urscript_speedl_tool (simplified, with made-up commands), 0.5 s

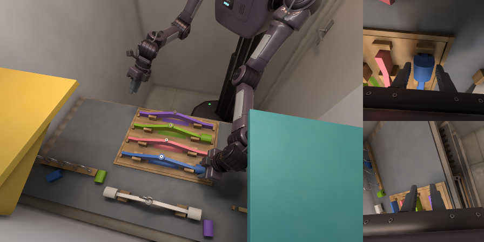R -238 589 555, -47 82 -34, 39 54 75, 24. L 80 681 197, -40 91 9, -22 0 -98, 48. Base. Camera 1595, 0 84 54, 100 1 0

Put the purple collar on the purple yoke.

right: speedl(in_tool([-0.001, 0.000, 0.000, 0.00, 0.00, 0.00]), a=5)
right: rq_move(199)
left: speedl(in_tool([0.002, -0.002, -0.045, -0.01, 0.02, -0.04]), a=5)
left: rq_move(144)
set_base([0.000, 0.000, 0.000])
